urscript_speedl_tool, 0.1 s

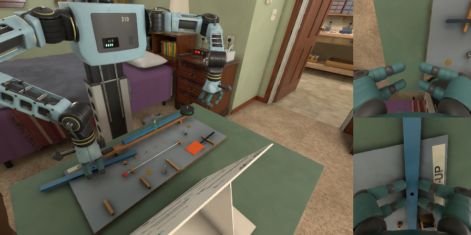R -266 490 408, 0 100 0, -55 0 84, 17, tips 19 -16 109, 19 17 109, -19 16 109, -19 -17 109. L 170 406 742, 0 100 0, -73 0 -68, 21, tips 19 18 109, 19 -19 109, -19 -19 109, -19 18 109. Base. Camera 1274, 2 54 84, 100 -3 0

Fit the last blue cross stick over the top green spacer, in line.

speedl(in_tool([0.002, -0.002, -0.017, 0.00, 0.00, 0.00]), a=5) # right
rq_move(254) # right
set_thumb([0.000, 0.000, 0.000]) # right
set_index([0.000, 0.000, 0.000]) # right
set_middle([0.000, 0.000, 0.000]) # right
set_ring([0.000, 0.000, 0.000]) # right
speedl(in_tool([0.000, 0.000, 0.000, 0.00, 0.00, 0.00]), a=5) # left
rq_move(208) # left
set_thumb([0.000, 0.000, 0.000]) # left
set_index([0.000, 0.000, 0.000]) # left
set_middle([0.000, 0.000, 0.000]) # left
set_ring([0.000, 0.000, 0.000]) # left
set_base([0.000, 0.000, 0.00])
